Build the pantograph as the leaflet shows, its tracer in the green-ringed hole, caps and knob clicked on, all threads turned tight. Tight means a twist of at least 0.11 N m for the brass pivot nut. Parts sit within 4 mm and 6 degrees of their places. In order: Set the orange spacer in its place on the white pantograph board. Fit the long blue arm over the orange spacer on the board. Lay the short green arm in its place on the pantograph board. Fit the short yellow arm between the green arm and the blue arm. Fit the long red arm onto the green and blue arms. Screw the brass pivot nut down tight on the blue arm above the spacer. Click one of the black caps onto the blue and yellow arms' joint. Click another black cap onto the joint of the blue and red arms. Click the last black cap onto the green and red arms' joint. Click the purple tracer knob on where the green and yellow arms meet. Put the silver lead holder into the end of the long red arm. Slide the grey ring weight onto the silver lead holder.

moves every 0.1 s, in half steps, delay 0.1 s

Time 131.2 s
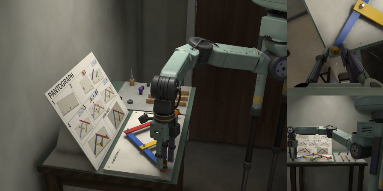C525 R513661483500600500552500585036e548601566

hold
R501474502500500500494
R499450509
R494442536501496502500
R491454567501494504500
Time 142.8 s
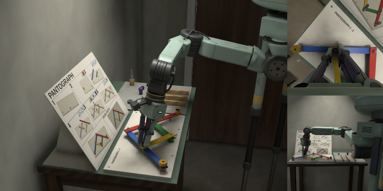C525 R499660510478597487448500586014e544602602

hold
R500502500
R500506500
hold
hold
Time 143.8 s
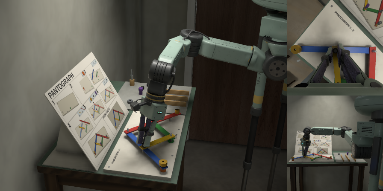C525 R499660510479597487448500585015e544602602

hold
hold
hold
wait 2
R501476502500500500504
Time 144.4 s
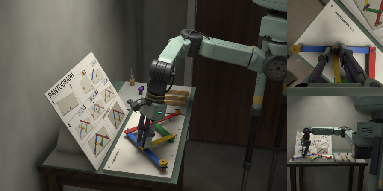C525 R499660510479597486448500585026e544602602

R499452509500502500500
R500444540500510500500
R500456575500518500500
R497478601500522500500e519490580
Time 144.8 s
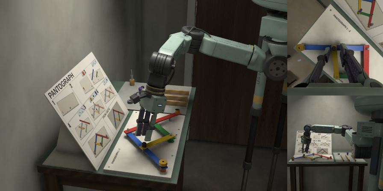C525 R499653513478597487450500587030e546598604

R496494610500524500500e524496587
R497504612501526497500
R499504616502528499500
R500502613500526500500
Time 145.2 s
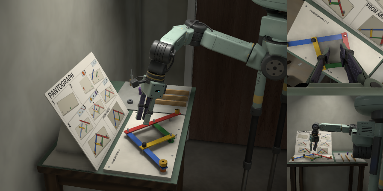C525 R498650535476597491466500594030e551596622

R498502614500526500500
R497504612501526497500
R498504614501528497500
R498504614502528499500
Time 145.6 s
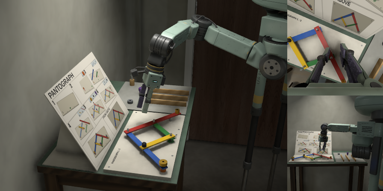C525 R498651558475597495484501599030e559595639

R498502614500526500500
R500504613502526499500
R500504615502528499500
R498504614502528499500
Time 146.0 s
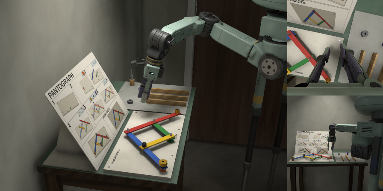C525 R498652585474597501506500600030e573595655

R497502612500526500500
R497504612500526500500
R500504613500526500500
R499502611502526499500
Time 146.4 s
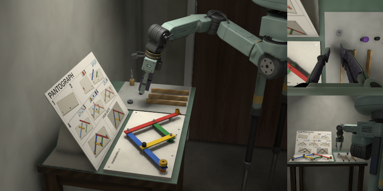C525 R497652608475597506525501597030e584596663

R499502611502526499500
R497502612500526500500
R498506614500526500500
R499516605500524500500
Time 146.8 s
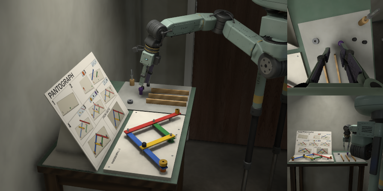C525 R497653632477597510543501590030e592597668

R500528590502522499500
R499538554502514499500e509528512
R500542523e503524507
R500530504e501514504
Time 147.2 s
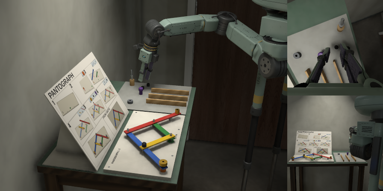C525 R497658647479597513554500584030e594600671

Re498506501
R500500500500500500500
hold
R500502500
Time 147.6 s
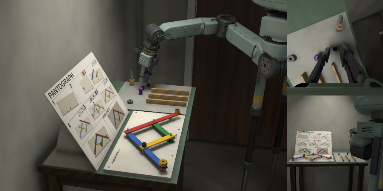C525 R497661648479597513554500584030e594602671

R499514498
R499526498
R500532500
R500526500
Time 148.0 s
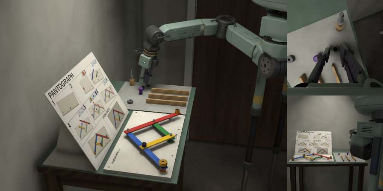C525 R497664648479597513554500584030e594604671

R502516499
hold
hold
hold
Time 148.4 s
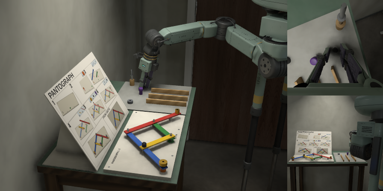C525 R497668648479597513554500584030e594605672

R500500500500500500470
hold
hold
hold
hold
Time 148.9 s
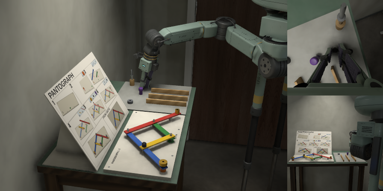C525 R497668648479597513554500584015e594605672

hold
hold
hold
hold
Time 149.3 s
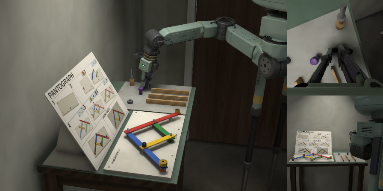C525 R497668648479597513554500584014e594605672

hold
R499474498
R498448494500498500500
R496430472500494500500
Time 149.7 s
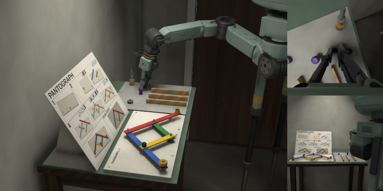C525 R497665647479597513554500584014e594604672

R494430445500486500500
R489452414500480500500
R487478398500476500500
R486494388500474500500
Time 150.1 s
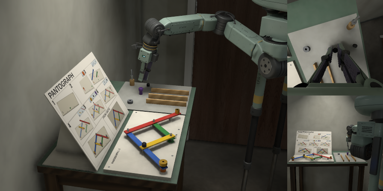C525 R495653634477597511544500590014e591598668

R486496390500474500500
R488496387500472500500
R488498387500472500500
R486498390498474501500
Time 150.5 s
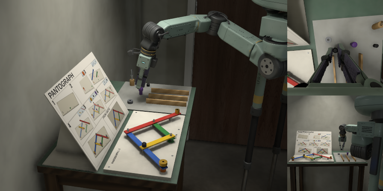C525 R493652611476597507526499597014e581597662

R486496390498474501500
R486496390498474501500
R488496387500472500500
R488498387500472500500
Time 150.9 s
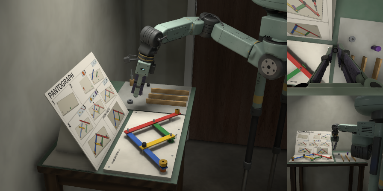C525 R489651584475597501504500600014e567596649

R486498390500474500500
R488498387498474501500
R488496387498474501500
R488496389498474501500
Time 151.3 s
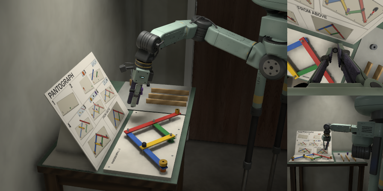C525 R487651561476597496486500599014e557597635

R486498390500474500500
R488504393501474502500
R489512404499476503500
R493526436499484503500
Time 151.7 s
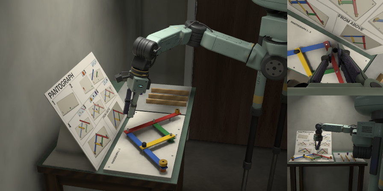C525 R485651542476597493470499595014e550598622

R496534472498492501500
R497526493
hold
hold
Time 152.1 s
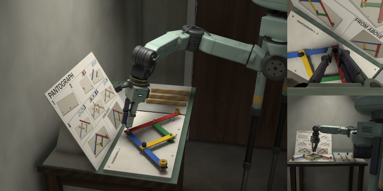C525 R484656535476597491465500594014e548601617

hold
R503506501
R503512501
R500514500
R500514500
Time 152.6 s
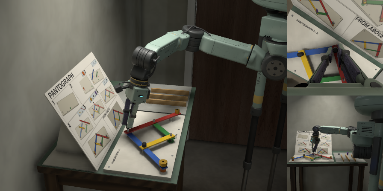C525 R484657536476597491465500594014e548602617

R500514500
R500512500
R500508500
hold
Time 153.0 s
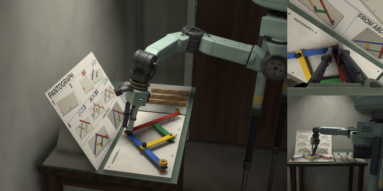C525 R484660535476597491465500594014e547603617

hold
R498508501
R498512501
R497516499
R497522499502500499500
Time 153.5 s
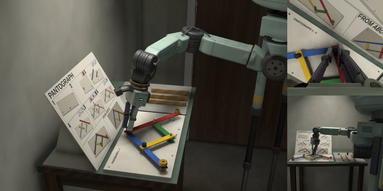C525 R484660535476597491465500594014e547603617

R497526499
R498530501
R498530501
hold
